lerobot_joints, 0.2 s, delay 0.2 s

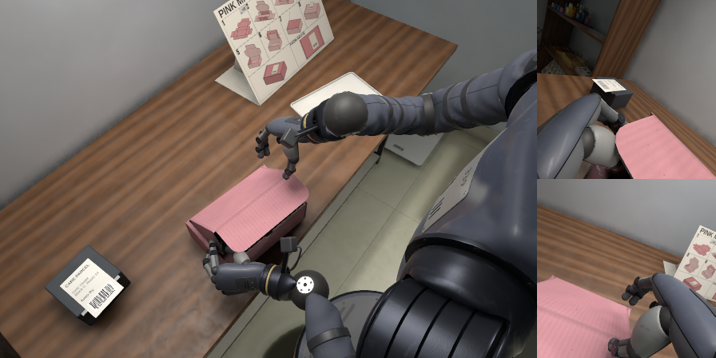R joints 31 19 -54 128 7 -104 77, 436 -24 998, 5 25 -97, 98 -22 0, 58, tips 15 10 124, 23 83 125, 7 83 125, -10 40 66, -21 39 59. L joints -21 16 -30 113 -72 -52 152, 444 169 899, 86 -31 -40, -39 -91 -14, 0, tips 16 -37 124, 24 -51 126, 6 -48 124, -10 -43 56, -22 -42 51. Torso joints 789. Base. Camera 136 355 1648, 36 -43 -83, -78 -63 -2
{"right_j1.pos": 30.8, "right_j2.pos": 19.1, "right_j3.pos": -54.2, "right_j4.pos": 128.0, "right_j5.pos": 6.6, "right_j6.pos": -104.3, "right_j7.pos": 77.2, "right_grip.pos": 61, "right_thumb_x.pos": 14.9, "right_thumb_y.pos": 10.1, "right_thumb_z.pos": 124.2, "right_index_x.pos": 23.3, "right_index_y.pos": 83.4, "right_index_z.pos": 125.1, "right_middle_x.pos": 6.5, "right_middle_y.pos": 83.1, "right_middle_z.pos": 125.0, "right_ring_x.pos": -10.2, "right_ring_y.pos": 40.0, "right_ring_z.pos": 66.0, "right_little_x.pos": -21.2, "right_little_y.pos": 39.3, "right_little_z.pos": 59.3, "left_j1.pos": -20.8, "left_j2.pos": 16.1, "left_j3.pos": -30.0, "left_j4.pos": 113.1, "left_j5.pos": -72.1, "left_j6.pos": -52.3, "left_j7.pos": 151.9, "left_grip.pos": 0, "left_thumb_x.pos": 16.3, "left_thumb_y.pos": -37.2, "left_thumb_z.pos": 123.6, "left_index_x.pos": 24.0, "left_index_y.pos": -50.5, "left_index_z.pos": 125.8, "left_middle_x.pos": 5.7, "left_middle_y.pos": -47.6, "left_middle_z.pos": 124.1, "left_ring_x.pos": -10.0, "left_ring_y.pos": -43.1, "left_ring_z.pos": 55.7, "left_little_x.pos": -21.6, "left_little_y.pos": -41.8, "left_little_z.pos": 50.6, "t1.pos": 788.9, "forward.pos": 0.0, "left.pos": 0.0, "turn_left.pos": 0.0}

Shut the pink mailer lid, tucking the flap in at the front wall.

{"right_j1.pos": 37.4, "right_j2.pos": 11.3, "right_j3.pos": -62.0, "right_j4.pos": 116.2, "right_j5.pos": 8.4, "right_j6.pos": -105.7, "right_j7.pos": 67.7, "right_grip.pos": 61, "right_thumb_x.pos": 14.9, "right_thumb_y.pos": 10.0, "right_thumb_z.pos": 124.3, "right_index_x.pos": 23.5, "right_index_y.pos": 83.5, "right_index_z.pos": 124.5, "right_middle_x.pos": 6.5, "right_middle_y.pos": 83.3, "right_middle_z.pos": 125.1, "right_ring_x.pos": -10.3, "right_ring_y.pos": 40.2, "right_ring_z.pos": 65.5, "right_little_x.pos": -21.5, "right_little_y.pos": 39.3, "right_little_z.pos": 58.6, "left_j1.pos": -20.7, "left_j2.pos": 16.4, "left_j3.pos": -30.1, "left_j4.pos": 112.9, "left_j5.pos": -71.9, "left_j6.pos": -52.0, "left_j7.pos": 151.7, "left_grip.pos": 0, "left_thumb_x.pos": 13.0, "left_thumb_y.pos": -78.3, "left_thumb_z.pos": 98.6, "left_index_x.pos": 15.1, "left_index_y.pos": -23.1, "left_index_z.pos": 110.3, "left_middle_x.pos": 4.8, "left_middle_y.pos": -36.7, "left_middle_z.pos": 118.0, "left_ring_x.pos": -10.1, "left_ring_y.pos": -43.2, "left_ring_z.pos": 55.5, "left_little_x.pos": -21.4, "left_little_y.pos": -41.3, "left_little_z.pos": 51.2, "t1.pos": 788.7, "forward.pos": 0.0, "left.pos": 0.0, "turn_left.pos": 0.0}
